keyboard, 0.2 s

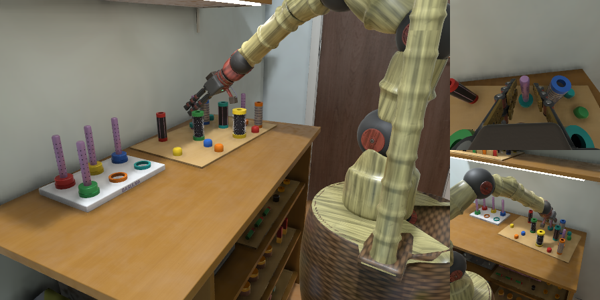R -122 295 1247, -65 65 40, 53 0 85, 38. Camera 390, 0 36 93, 100 1 0

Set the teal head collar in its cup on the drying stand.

> f1 s1 x31
